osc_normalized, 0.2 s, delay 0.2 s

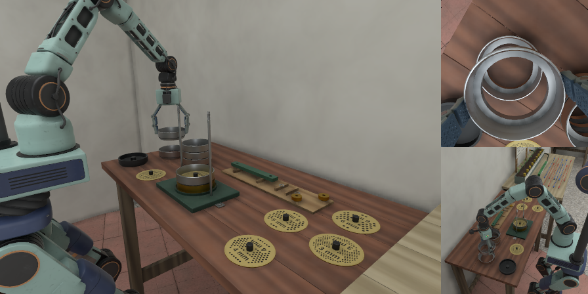R 505 196 117, 1 0 -100, 77 -64 1, 119. Base. Camera -38 -861 373, 59 76 -27, 79 -61 -2

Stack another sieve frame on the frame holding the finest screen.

[-0.058, -0.177, 0.248, 0.000, 0.000, 0.000, -0.58, 0.000, 0.000, 0.000]
